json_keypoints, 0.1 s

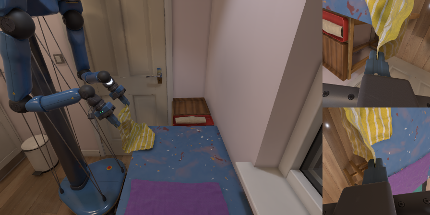R 386 -186 995, 53 0 -85, 85 0 53, 2. L 385 49 995, 53 0 -85, -85 -1 -53, 2. Base. Camera 692 -922 1504, -7 87 -48, 100 6 -5
{"right": {"points": [322.7, -186.0, 1096.8, 377.2, -186.3, 989.3, 395.6, -186.3, 1000.9]}, "left": {"points": [321.0, 48.8, 1096.7, 375.9, 49.0, 989.5, 394.3, 49.1, 1001.1]}, "base": [0.0, 0.0, 0.000]}

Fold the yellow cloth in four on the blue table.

{"right": {"points": [323.1, -186.0, 1096.8, 377.1, -186.3, 989.0, 396.5, -186.2, 1001.2]}, "left": {"points": [321.3, 48.8, 1096.4, 375.7, 49.0, 988.9, 395.1, 49.1, 1001.1]}, "base": [-12.1, 0.6, 0.001]}
